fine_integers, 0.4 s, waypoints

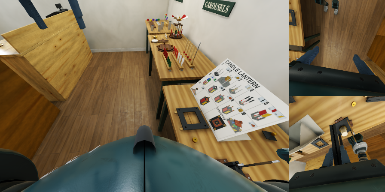R 123 -548 327, 9 50 -86, -98 20 1, 22. L 462 250 493, 0 0 -100, 0 100 0, 110. Base. Head 0 49. Camera 108 0 566, 66 0 -75, 0 -100 0
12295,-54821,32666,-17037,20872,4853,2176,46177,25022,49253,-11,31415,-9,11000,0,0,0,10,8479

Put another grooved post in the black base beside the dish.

15854,-42928,31693,-18291,16917,7818,146,46181,25039,49245,-10,31415,-15,11000,2,10,-4,9,8474
